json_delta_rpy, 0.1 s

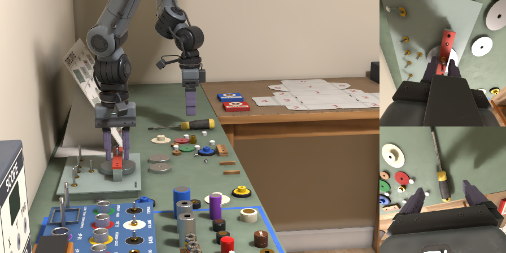R 129 -30 71, 0 0 -100, -6 -100 0, 94. L 337 373 62, 0 0 -100, -100 -1 0, 31. Base. Camera 267 1793 526, -7 -96 -27, -100 8 -2

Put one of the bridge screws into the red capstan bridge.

{"left": {"position": {"x": 0.0, "y": -0.1, "z": 5.1}, "grip": 0.39}}
